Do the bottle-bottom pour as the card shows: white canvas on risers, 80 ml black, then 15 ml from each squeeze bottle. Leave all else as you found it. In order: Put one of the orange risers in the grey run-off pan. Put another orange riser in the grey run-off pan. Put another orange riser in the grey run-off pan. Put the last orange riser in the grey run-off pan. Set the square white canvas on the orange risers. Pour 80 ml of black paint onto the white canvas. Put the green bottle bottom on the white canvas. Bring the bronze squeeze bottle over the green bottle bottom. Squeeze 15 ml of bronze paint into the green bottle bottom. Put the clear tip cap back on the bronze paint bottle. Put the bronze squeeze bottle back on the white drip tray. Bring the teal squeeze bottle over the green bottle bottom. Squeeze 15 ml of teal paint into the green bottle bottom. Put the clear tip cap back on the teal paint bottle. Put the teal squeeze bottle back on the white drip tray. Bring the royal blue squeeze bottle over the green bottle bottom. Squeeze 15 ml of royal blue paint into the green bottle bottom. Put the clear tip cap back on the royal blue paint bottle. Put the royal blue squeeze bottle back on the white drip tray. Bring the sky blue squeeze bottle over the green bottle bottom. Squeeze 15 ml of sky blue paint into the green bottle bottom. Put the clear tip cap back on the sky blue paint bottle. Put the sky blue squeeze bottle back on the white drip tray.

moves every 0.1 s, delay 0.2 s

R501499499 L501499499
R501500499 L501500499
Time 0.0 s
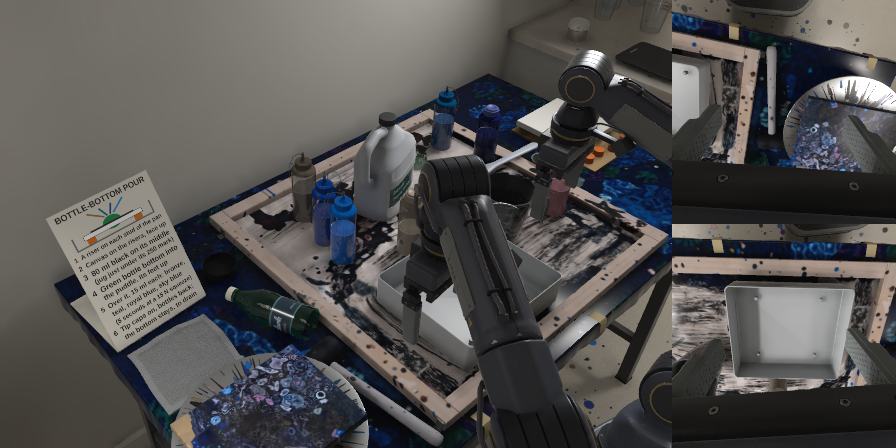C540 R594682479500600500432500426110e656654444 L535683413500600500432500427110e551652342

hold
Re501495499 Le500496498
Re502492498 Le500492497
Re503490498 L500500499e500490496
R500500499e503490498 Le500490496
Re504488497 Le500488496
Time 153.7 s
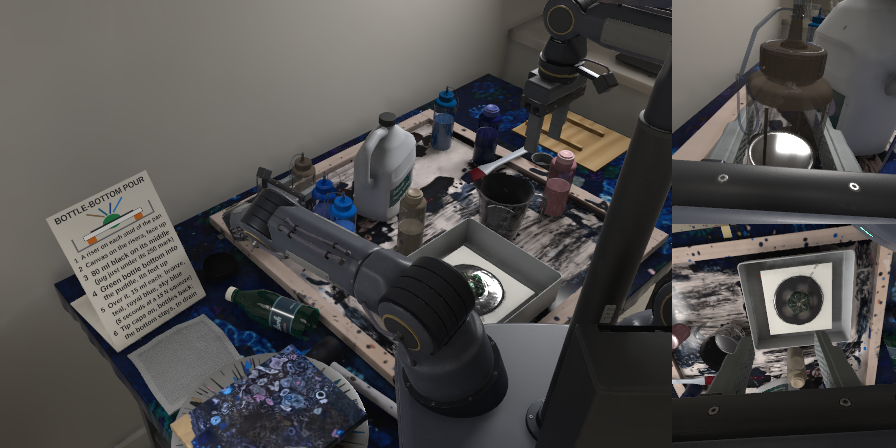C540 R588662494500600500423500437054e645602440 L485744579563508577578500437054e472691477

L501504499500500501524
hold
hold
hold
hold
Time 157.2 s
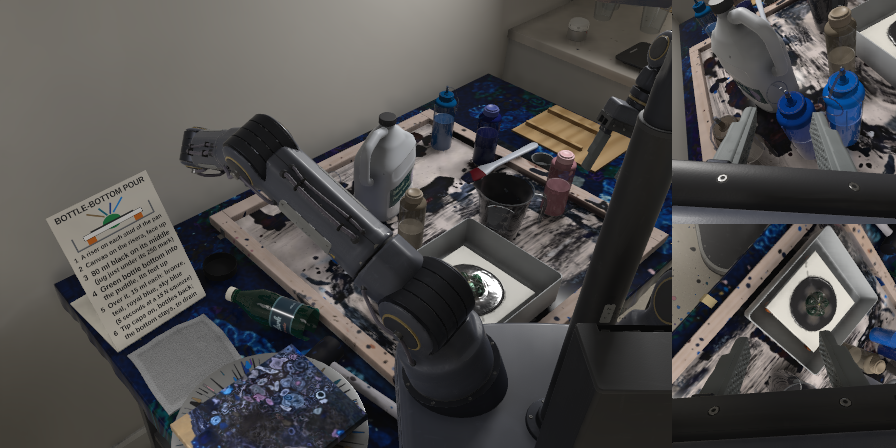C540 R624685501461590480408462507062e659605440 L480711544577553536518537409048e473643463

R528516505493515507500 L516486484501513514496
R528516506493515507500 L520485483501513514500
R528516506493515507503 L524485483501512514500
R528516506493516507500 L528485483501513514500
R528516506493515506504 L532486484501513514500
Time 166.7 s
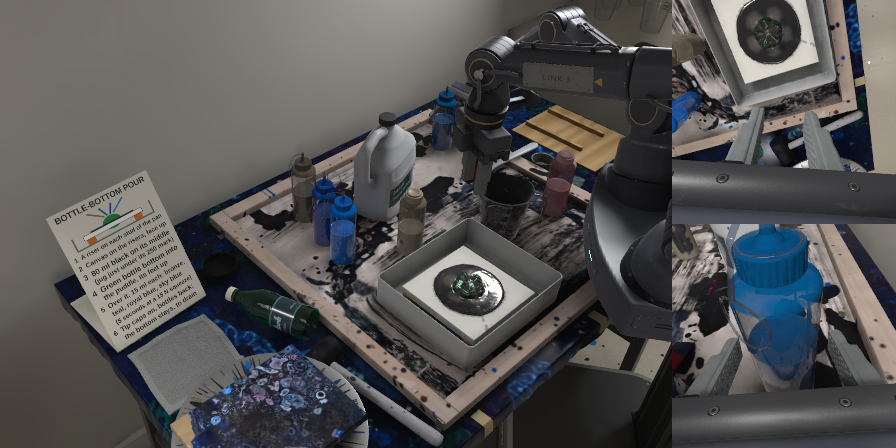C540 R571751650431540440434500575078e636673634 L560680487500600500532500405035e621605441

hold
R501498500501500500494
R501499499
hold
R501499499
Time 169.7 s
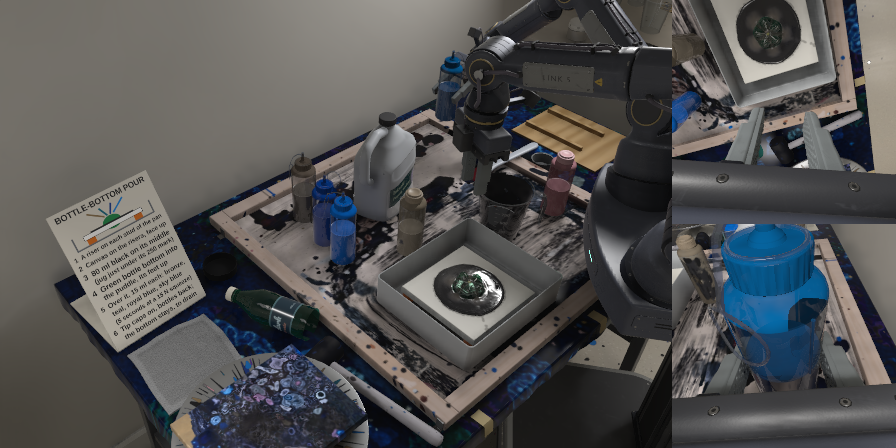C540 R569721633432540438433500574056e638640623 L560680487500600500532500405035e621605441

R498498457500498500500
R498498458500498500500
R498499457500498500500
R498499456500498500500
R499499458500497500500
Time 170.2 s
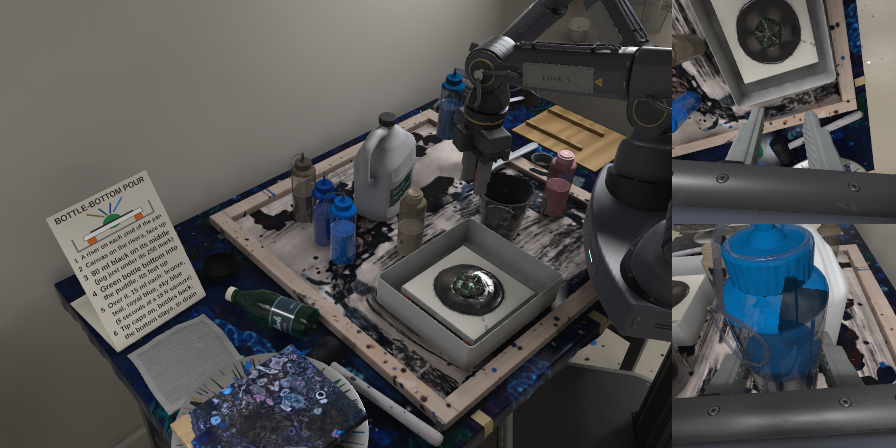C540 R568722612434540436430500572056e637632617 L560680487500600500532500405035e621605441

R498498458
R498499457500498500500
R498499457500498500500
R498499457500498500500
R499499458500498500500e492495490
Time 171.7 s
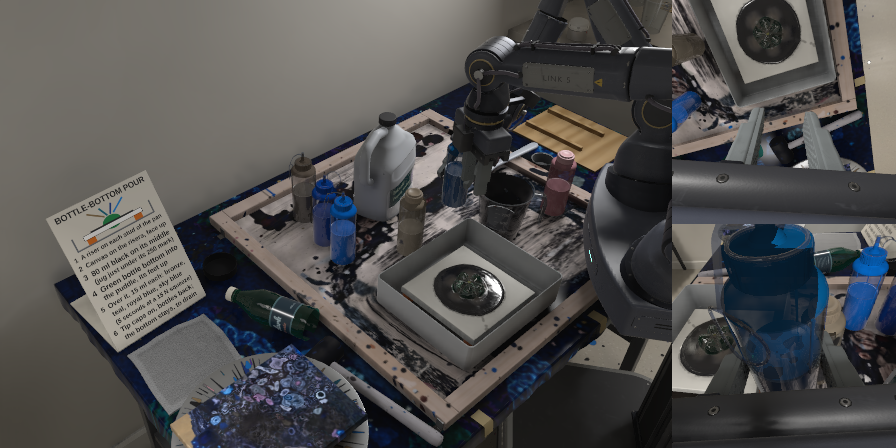C540 R563722543442541430423500564056e624628603 L560680487500600500532500405035e621604441

R498499458500498500500
R499499458500498500500
R499499457500498500500
R498499459500498501500
R498499458500498501500
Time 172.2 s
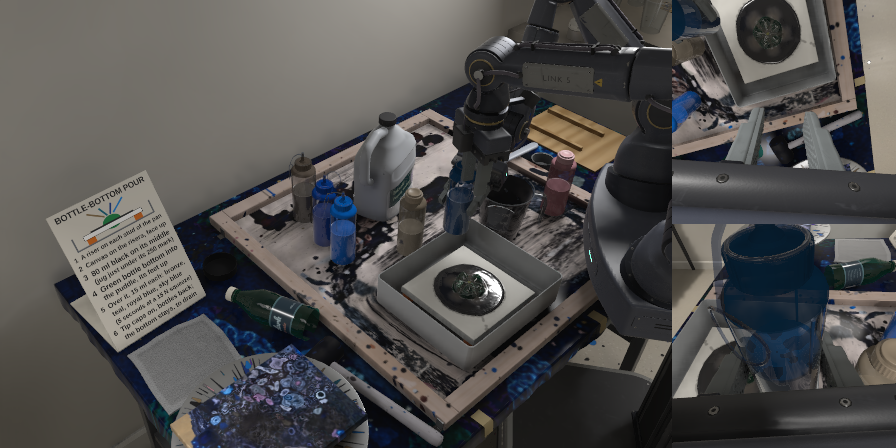C540 R561723518445541427420500560056e614630593 L560680487500600500532500405035e621604441

R498498458500498500500
R499498459500498500500
R499499459499498500500 L502501500
R498499459500498500500 L505508504500502500500
R498499461500498500500 L507515508500504500500
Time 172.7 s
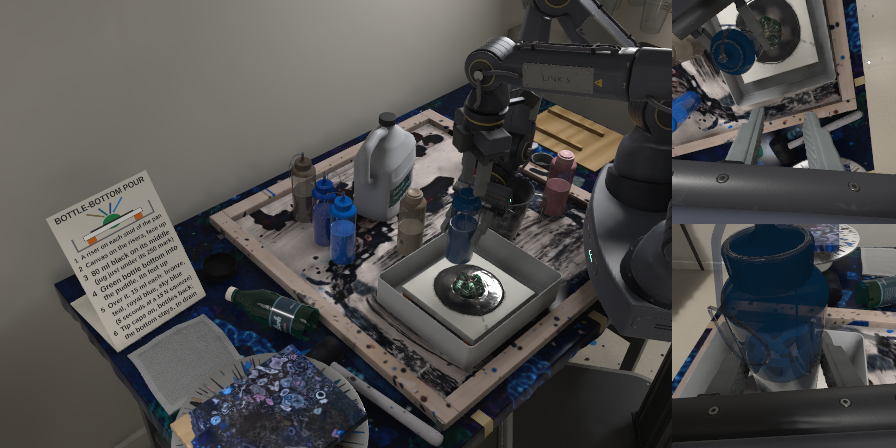C540 R560723495448541425418500557056e605632576 L560680487500600500532500405035e621604441

R500499476 L506512507
R501499493
hold
hold
hold
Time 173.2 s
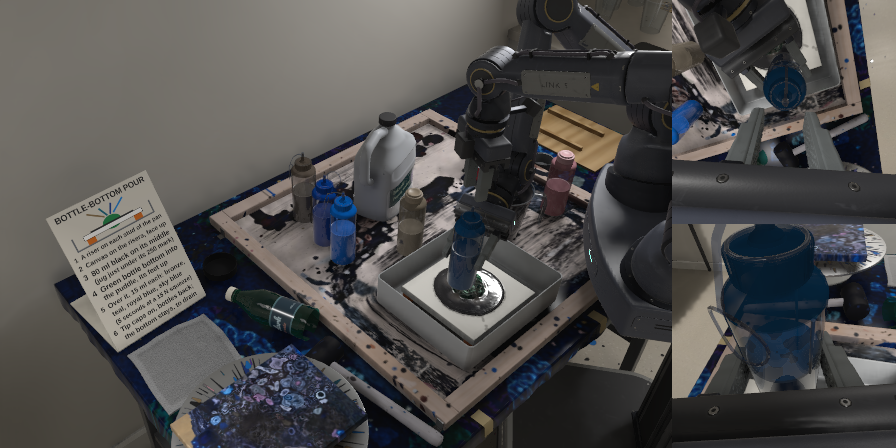C540 R559723484449541424417500556056e603632567 L562685489500600500529500404035e620605441

hold
L501499501
R501499502 L501499502
hold
hold
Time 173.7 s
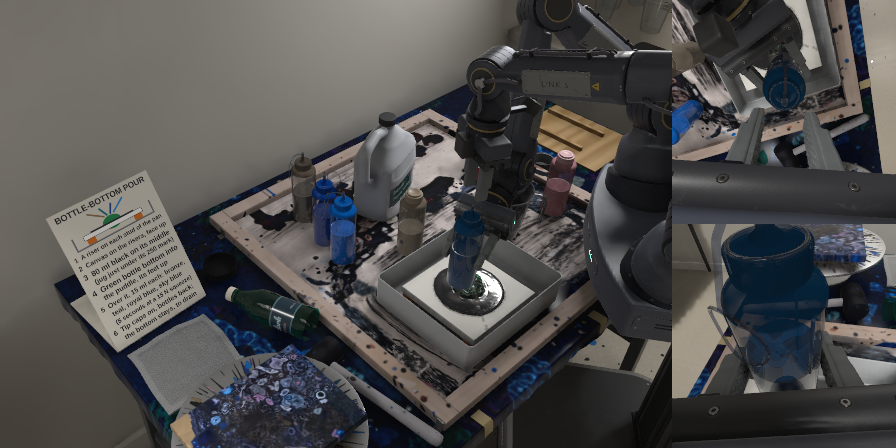C540 R559723484449541424417500556056e603632568 L561685489500600500529500404035e620605442

hold
L502512500
L503523500
L503524500
L502517501
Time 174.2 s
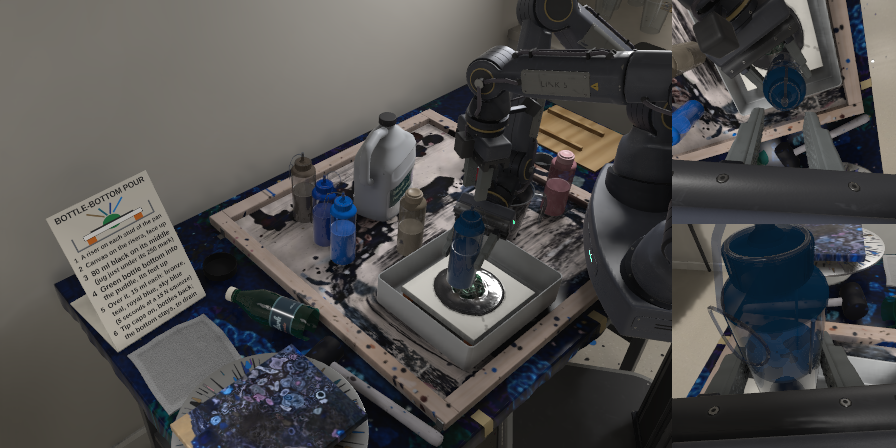C540 R559723485449541424417500556056e603632568 L562690489500600500529500404035e619605442

L502508501
hold
hold
L501499500500501500465
hold
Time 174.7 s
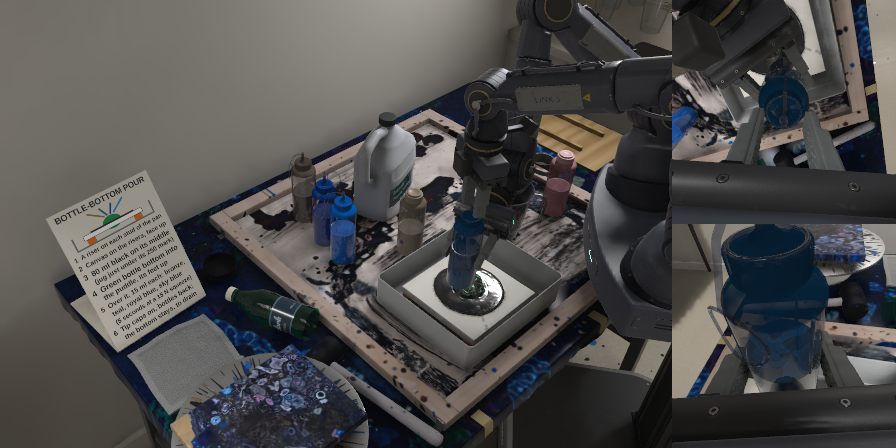C540 R559723485449541424417500556056e603632568 L562694489500600500529500404035e618606443

hold
hold
hold
hold
hold
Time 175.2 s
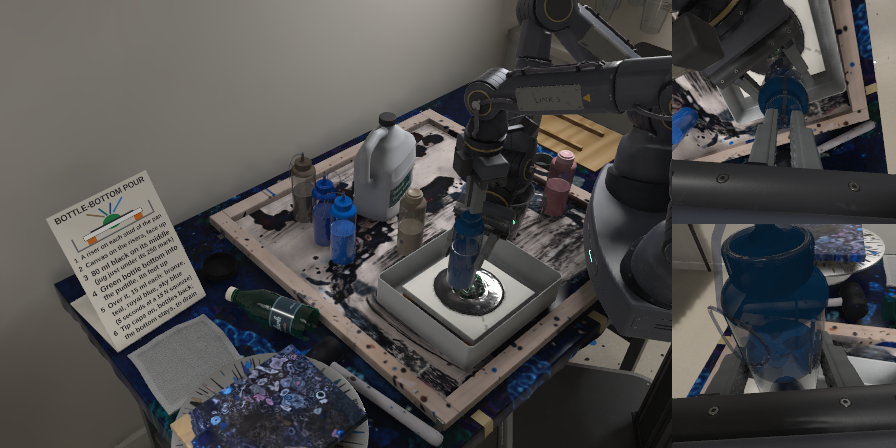C540 R559723485449541424417500556056e603632568 L562694489500600500528500404007e617606443

hold
L501497501
L501493501
L502482501
L502469501
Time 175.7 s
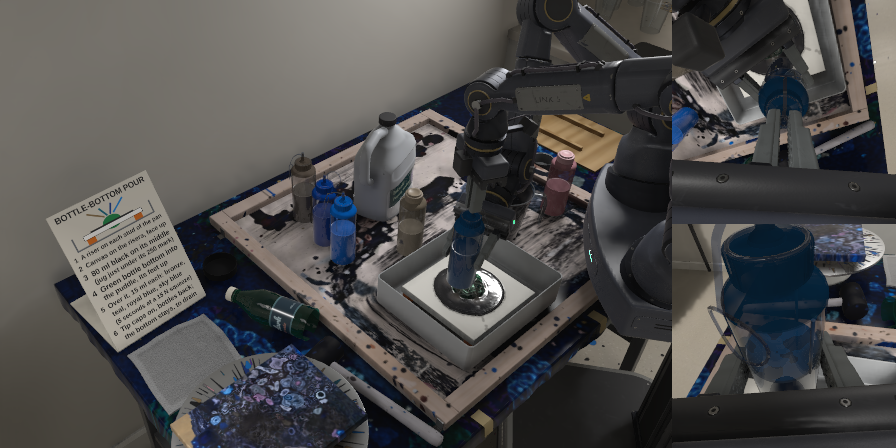C540 R559722485449540424417500556056e603632568 L562694489500600499528499404007e618606443

L502459500
L501455500
L501453500
L502455500
L502472500
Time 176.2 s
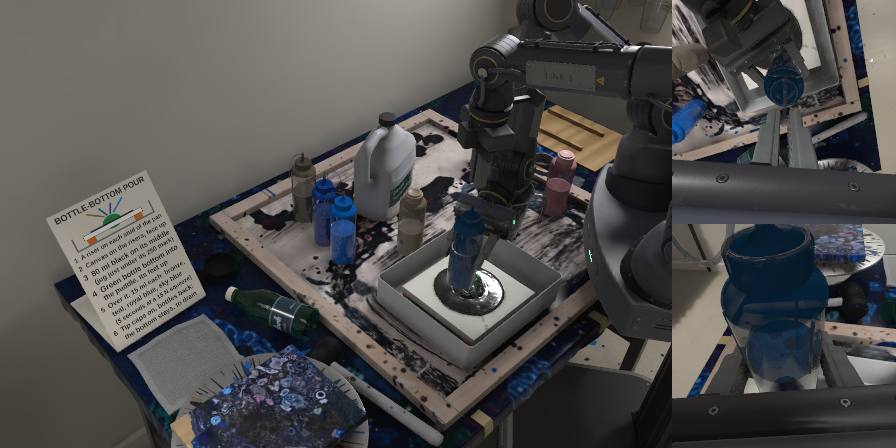C540 R559723485449541424417500556056e603632568 L562673489500600500528500404007e623604441

hold
L501500501
hold
hold
hold
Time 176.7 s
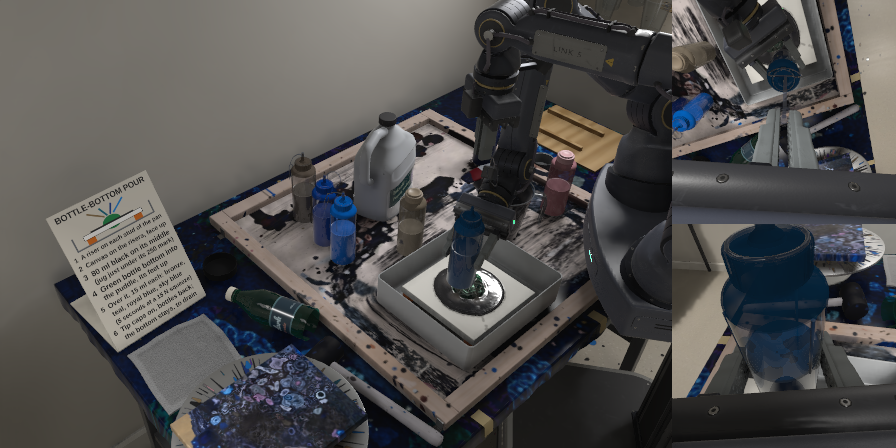C540 R559723485449541424417500556056e603632568 L562665489500600500528500404007e624604441

hold
hold
hold
R501497500493500505508
R500495499487500509500
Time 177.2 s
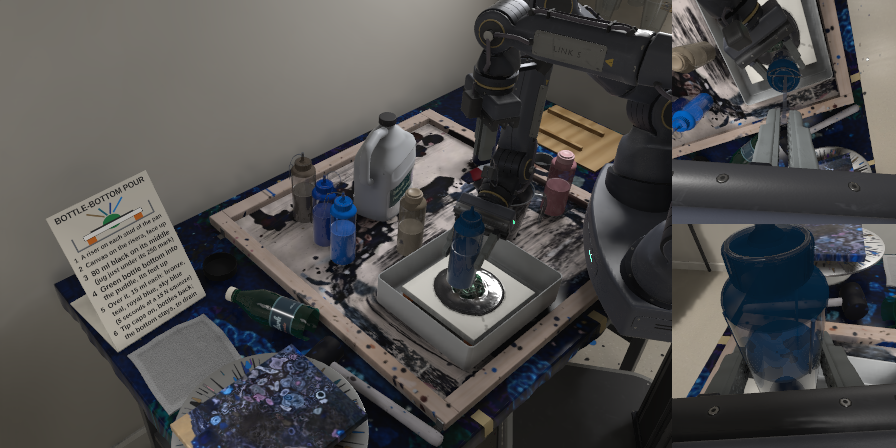C540 R559723485449541424417500556056e603632568 L562666489500600500528500404007e624604441

R500495499485500510500
R501494499485500510500
R501494499484500510500
R501494500483500507508
R501496501479501488500
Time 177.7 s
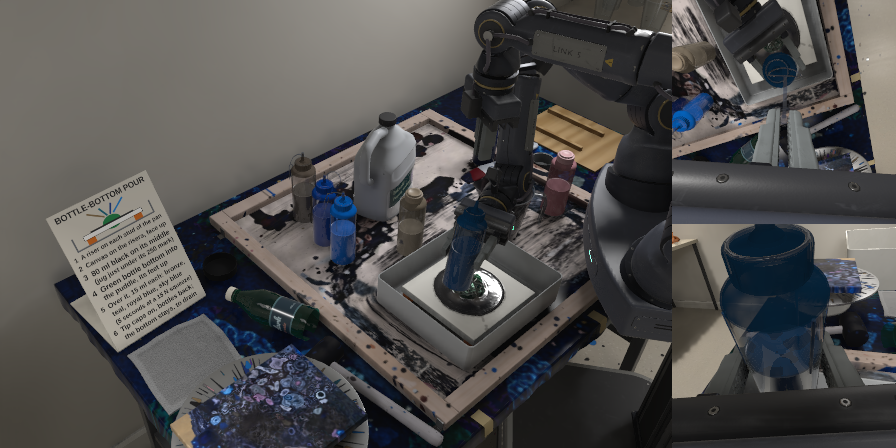C540 R558721484444510417417500556057e595648573 L562666489500600500528500404007e624604441

R501498501474501468500
R502499500471500458508
R502499500471500457500
R501499500471500457500
R501499501471500457500
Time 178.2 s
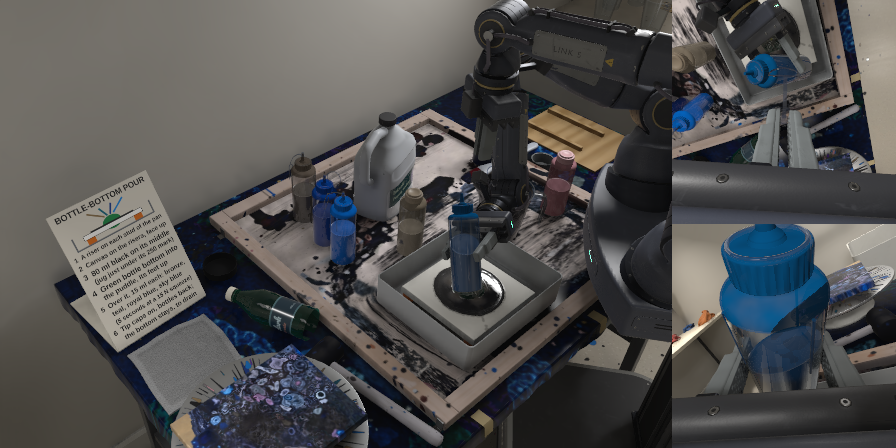C540 R558720484444500417432558546057e593661584 L562666489500600500528500404007e624604441

R501499501471500457500
R502498500471500456500
R502498500470500456500
R501499500471500457500
R501499500471500458500
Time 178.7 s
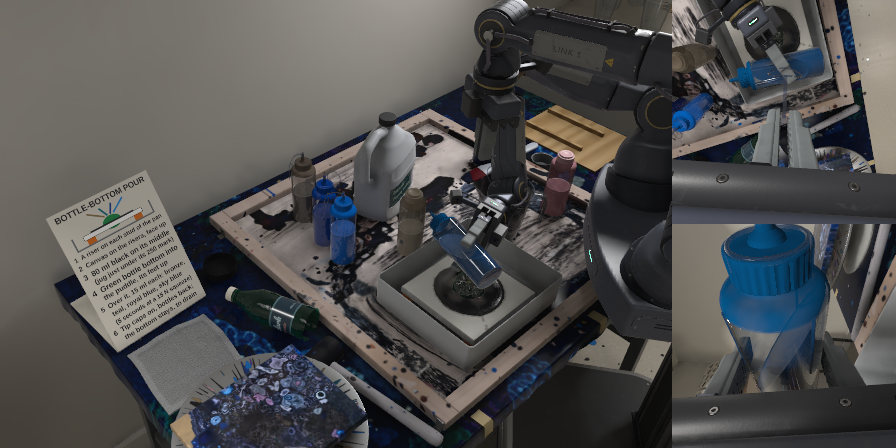C540 R558720484444500417502600499058e596675597 L562666489500600500528500404007e624604441

R501499500471500457500
R502499500471500456500
R501499500471500457500
R501499500470500457500
R501499500472500460500
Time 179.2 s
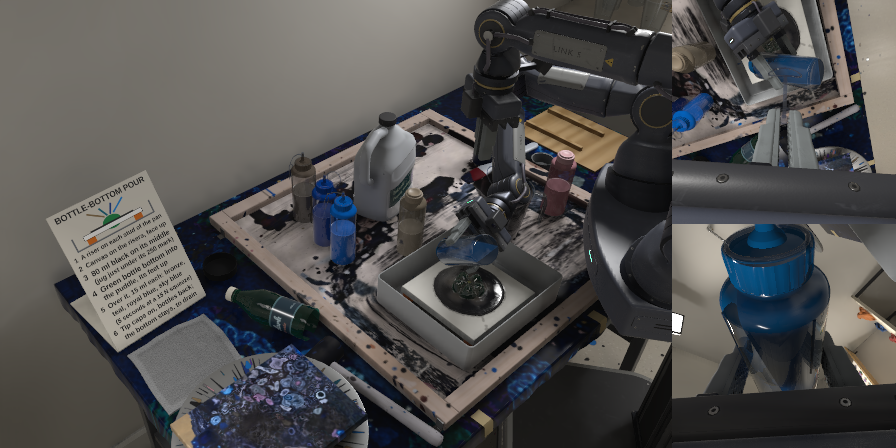C540 R558720484444500417570554453058e603694606 L562666489500600500528500404007e624604441

R502498500483500475500
hold
R501499500
hold
R501499500500500500500
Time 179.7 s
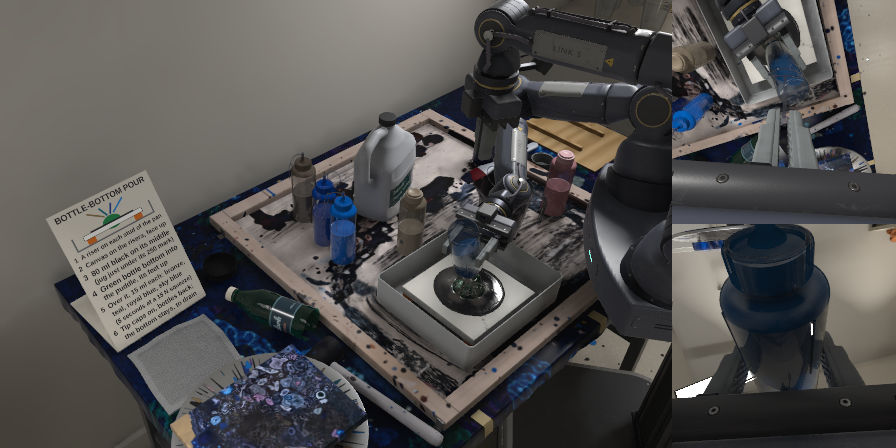C540 R558720484444500417583500444057e607705608 L562666489500600500528500404007e624604441

R501499500
hold
hold
hold
hold
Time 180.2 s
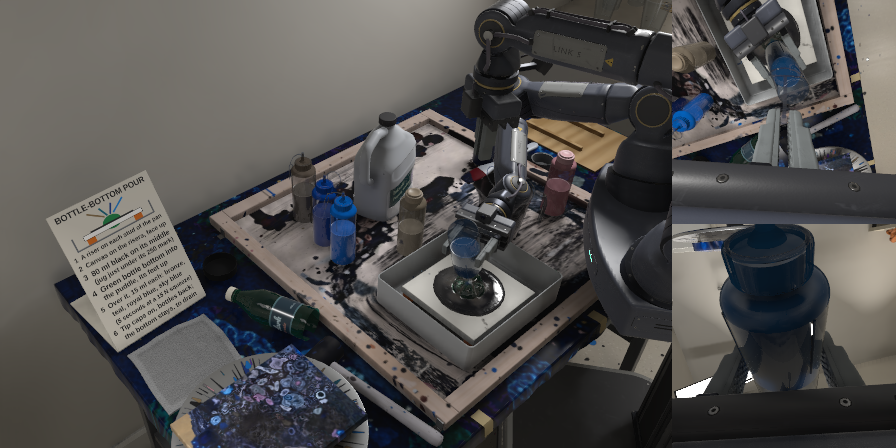C540 R558720484444500417583500444057e607705608 L562666489500600500528500404007e624604441

hold
hold
hold
hold
R501499500500500500505
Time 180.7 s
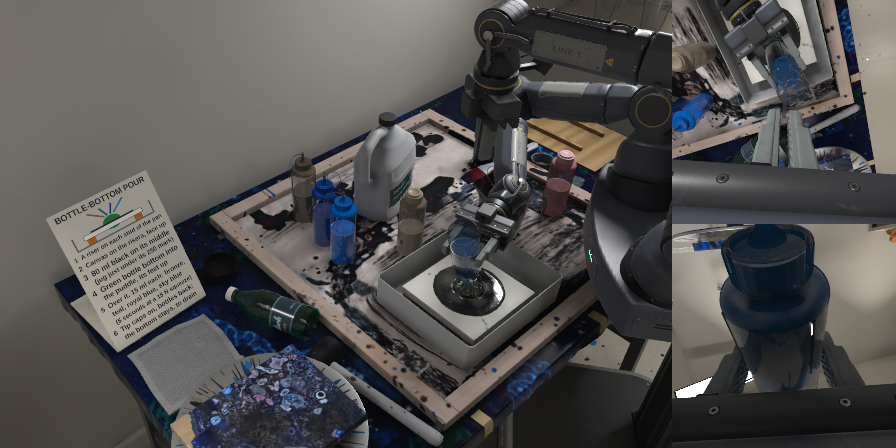C540 R558720484444500417583500444057e607705608 L562666489500600500528500404007e624604441

hold
hold
hold
hold
hold
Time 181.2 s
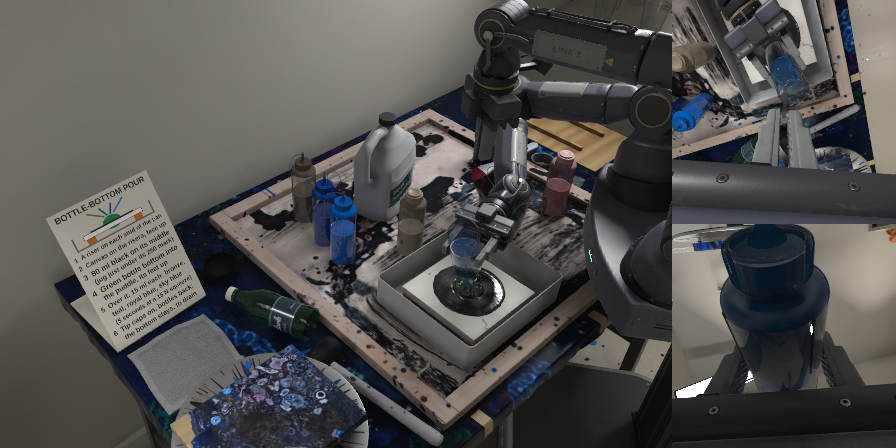C540 R558720484444500417583500444057e607705608 L562666489500600500528500404007e624604441

hold
hold
hold
hold
hold
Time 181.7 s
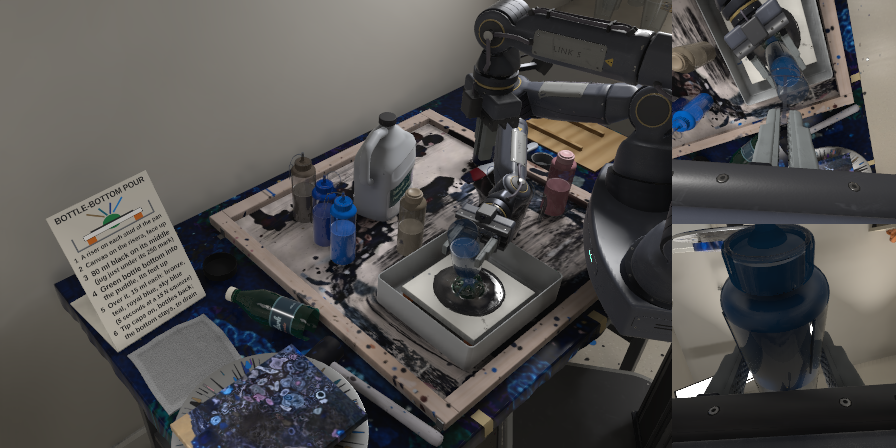C540 R558720484444500417583500444057e607705608 L562666489500600500528500404007e624604441

hold
hold
hold
hold
hold
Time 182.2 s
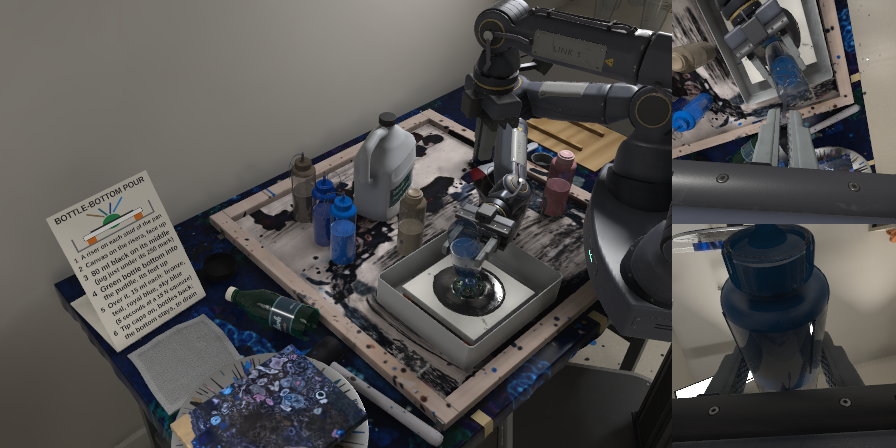C540 R558720484444500417583500444057e607705608 L562666489500600500528500404007e624604441

hold
hold
hold
hold
hold
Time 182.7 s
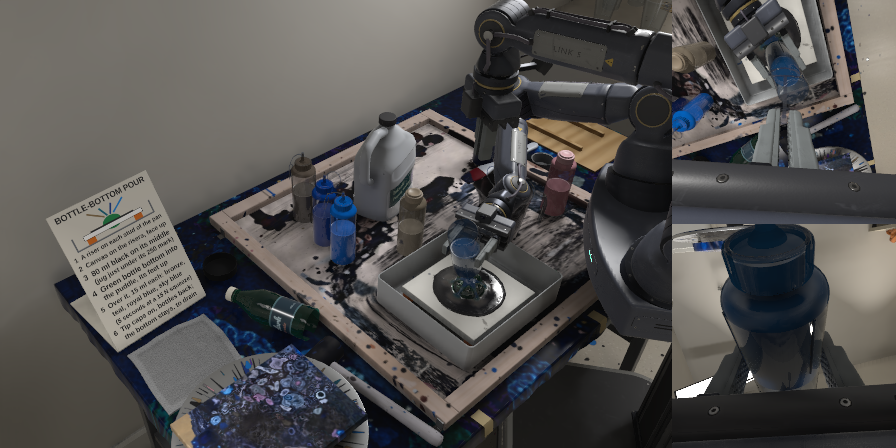C540 R558720484444500417583500444057e607705608 L562666489500600500528500404007e624604441

hold
hold
hold
hold
hold
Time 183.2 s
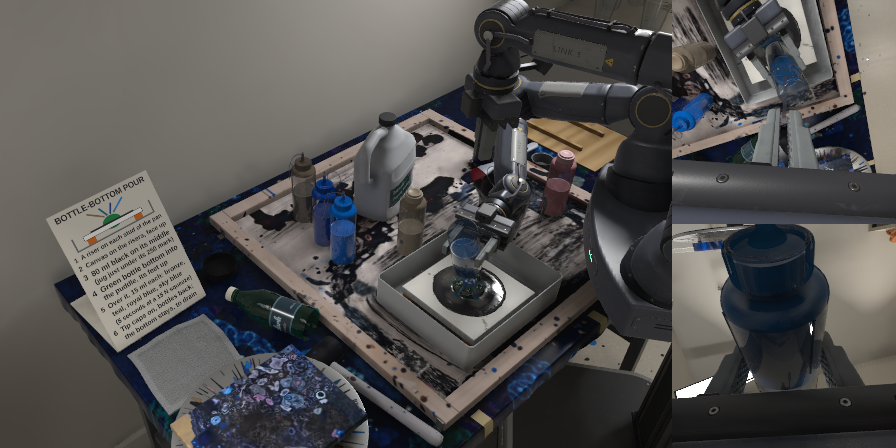C540 R558720484444500417583500444057e607705608 L562666489500600500528500404007e624604441

hold
hold
hold
hold
hold
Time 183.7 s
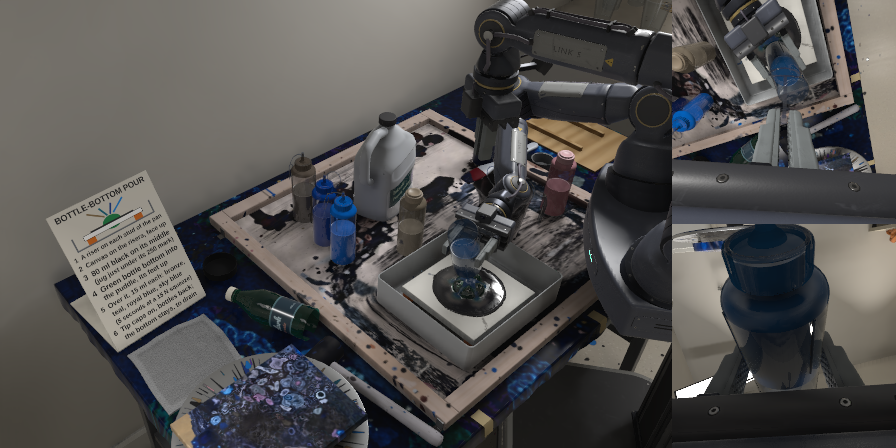C540 R558720484444500417583500444057e607705608 L562666489500600500528500404007e624604441

hold
hold
hold
hold
hold
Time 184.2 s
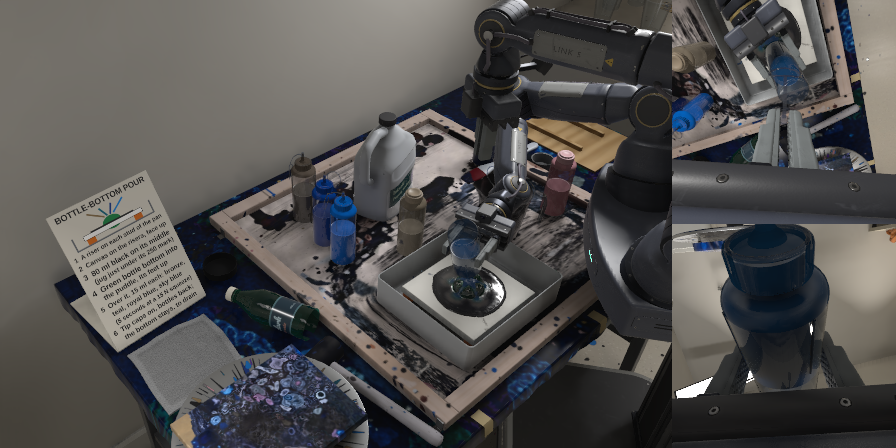C540 R558720484444500417583500444057e607705608 L562666489500600500528500404007e624604441

hold
hold
hold
hold
hold
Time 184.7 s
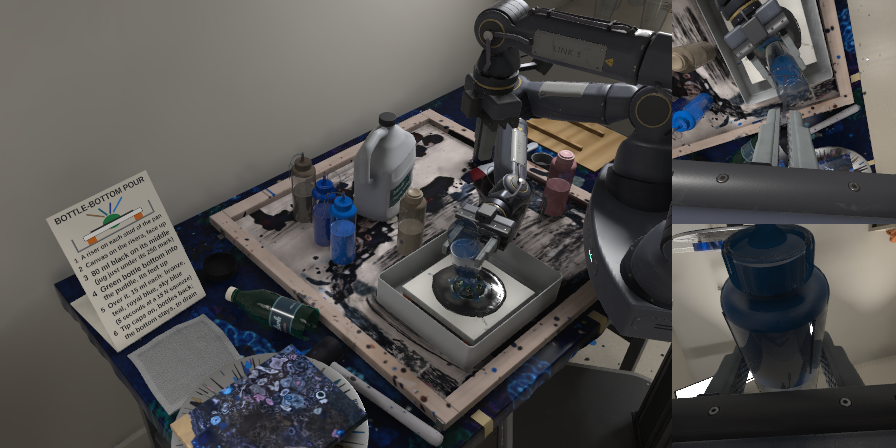C540 R558720484444500417583500444057e607705608 L562666489500600500528500404007e624604441

hold
R501499500500500500508
hold
hold
R501498500502500503500
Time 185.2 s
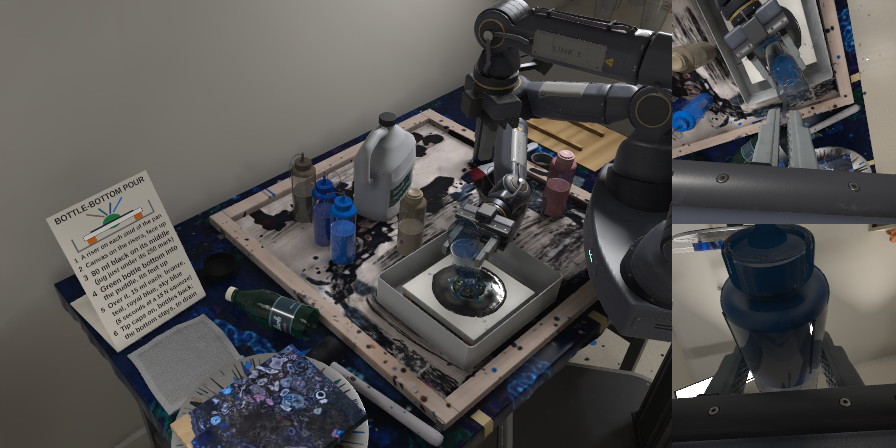C540 R558720484444500417583500444057e607705608 L562666489500600500528500404007e624604441

R501499500512500518500e494487498
R501499500523500535500
R501499500528500542500
R501498499530500543508
R501499499530500543500
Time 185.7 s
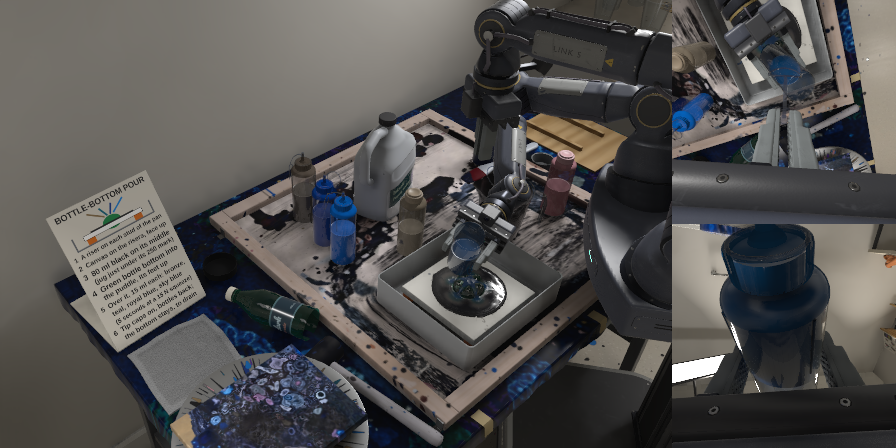C540 R558720484444499417576540448057e603695606 L562666489500600500528500404007e624604441

R501499500530500544500
R501499500529500543500e490468481
R501499500528500543500
R501499500529500544500
R501499500529500543500
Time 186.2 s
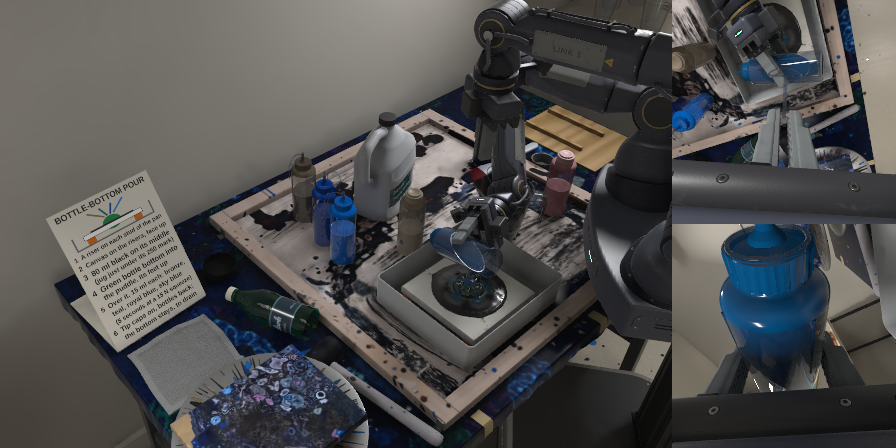C540 R559720484444500417515598490058e596674596 L562666489500600500528500404007e624603441

R501498500529500543500
R501498500530500544500
R501499500530500544500
R501499500529500543500
R500499500529500544500
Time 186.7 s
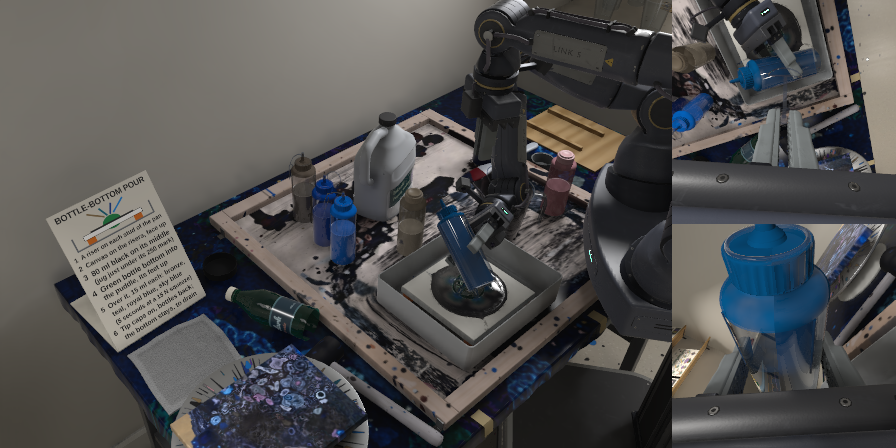C540 R559720484444500417440569540058e593660583 L562666489500600500528500404007e624603441

R501499500526500540500
R501499500516500525500
R501499500506500510500
R501499500
hold
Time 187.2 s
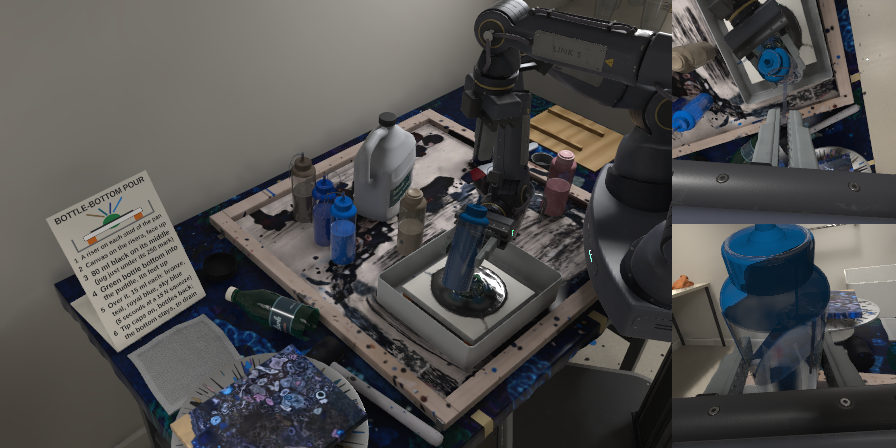C540 R558720484444500417417500556057e593653574 L562666489500600500528500404007e624603441

hold
hold
R501501500506500496504 L502500501500500501504
R501503500513500491500 L502503501
R502503501516500490500 L502517500
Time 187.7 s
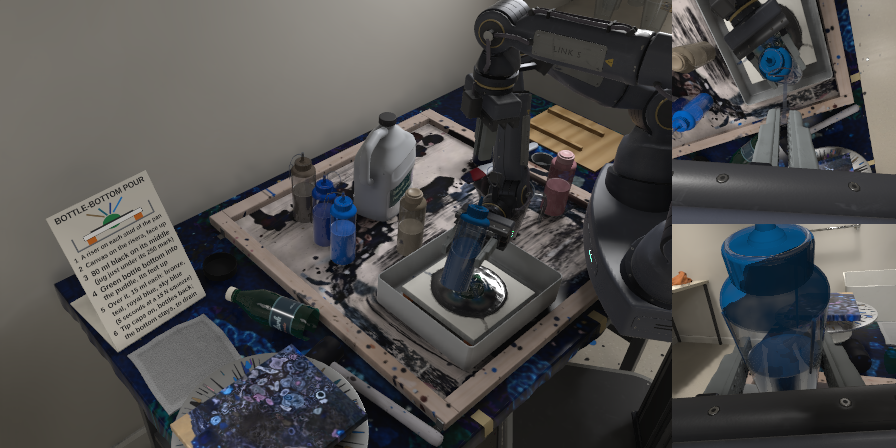C540 R558720484444501417417500556057e594651573 L562666489500600500528500404007e624603441

R502503501516500490500 L501533500
R501503501515500490500 L500542500
R502503502514500490500 L501540500
R502501502508500494500 L501523500
R501499501503500498500 L501508500
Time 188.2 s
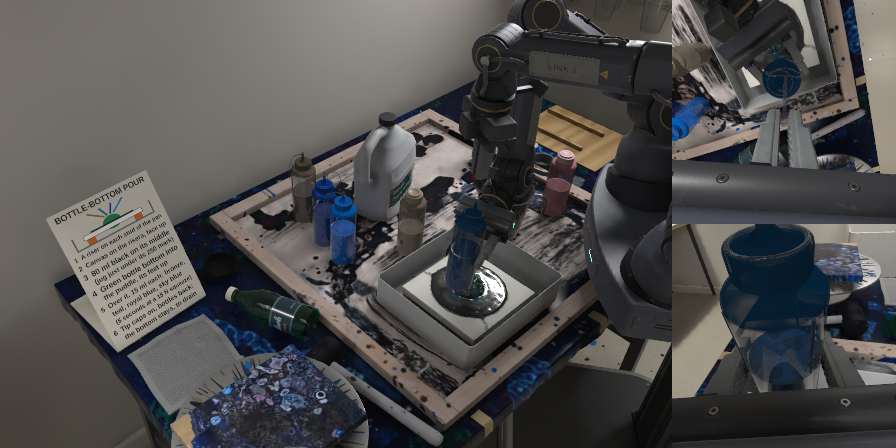C540 R559722484448535422417500556057e602634568 L562680489500600500528500404007e621604442

hold
R501498500500500501504
hold
hold
R501499501
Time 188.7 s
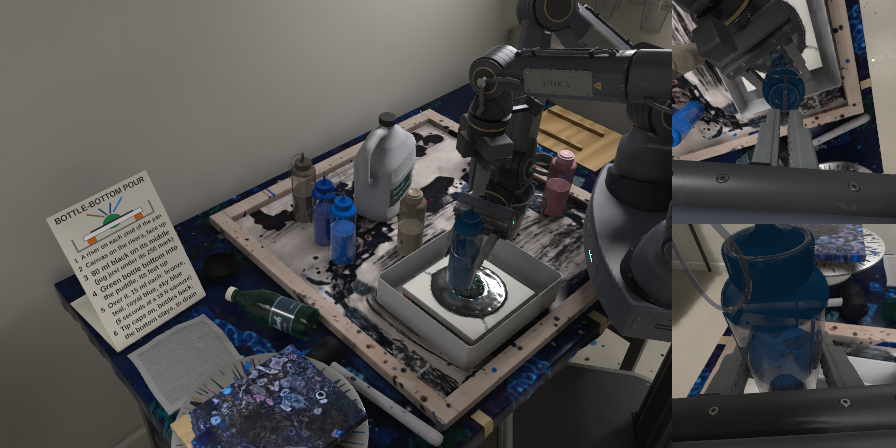C540 R559723485449541424417500556056e603632568 L562685489500600500528500404007e621604442

hold
hold
L502510500500500500490
L502520500
L501518500
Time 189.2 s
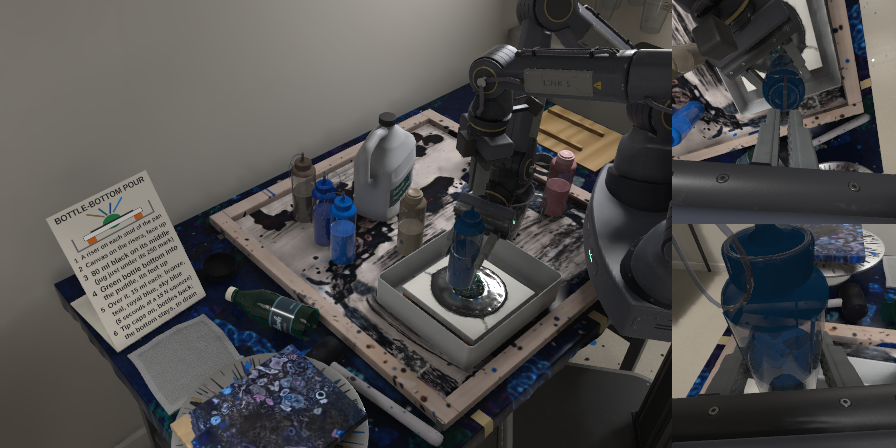C540 R559723485449540424417500556056e603632568 L562685489499600500528500404007e621604442

L501511500
L502507500
L502506500
L501505501
L501505501
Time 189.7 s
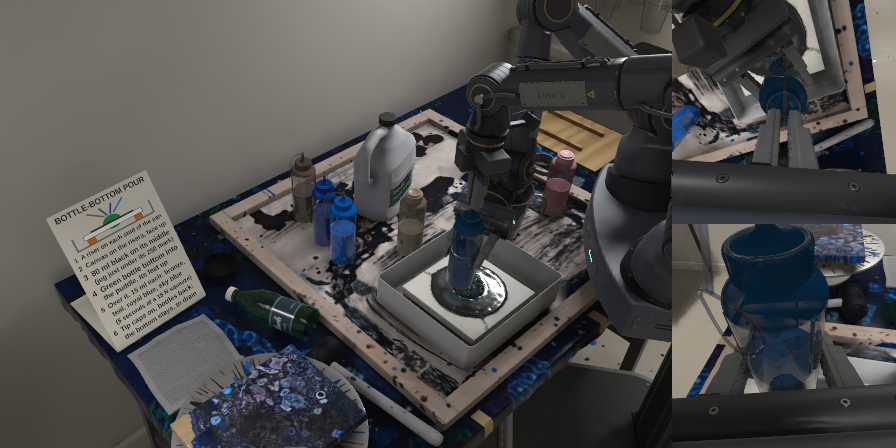C540 R559723485449540424417500556056e603632568 L562693489500600500528500404007e619605442

L501505500
L501506500
L501507500
L502508500
hold
